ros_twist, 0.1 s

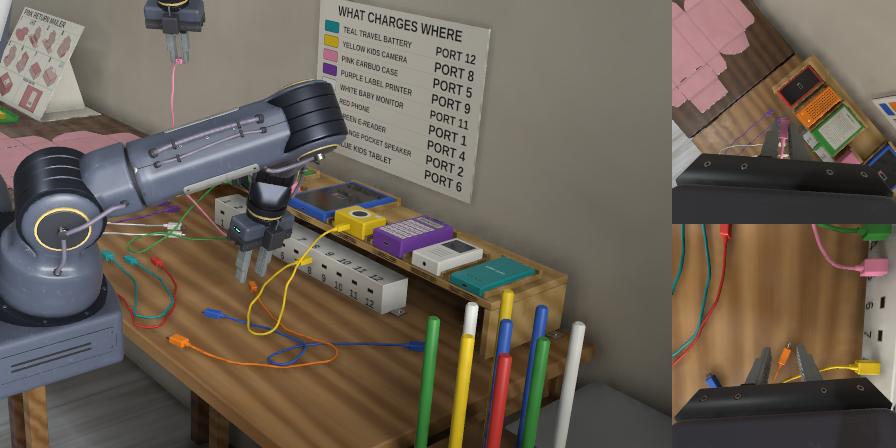R 477 -55 33, -2 26 -97, 100 8 0, 36. L 580 351 341, 27 26 -93, 70 -71 0, 13. Base. Camera -403 -1260 696, 62 70 -35, 76 -65 5

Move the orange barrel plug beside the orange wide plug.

right_twist: {linear: {x: 0.002, y: -0.018, z: -0.049}, angular: {x: 0.00, y: 0.00, z: 0.00}}
right_gripper: {position: 0.036}
left_twist: {linear: {x: 0.000, y: 0.000, z: 0.000}, angular: {x: 0.00, y: 0.00, z: 0.00}}
left_gripper: {position: 0.000}
cmd_vel: {linear: {x: 0.000, y: 0.000}, angular: {z: 0.00}}
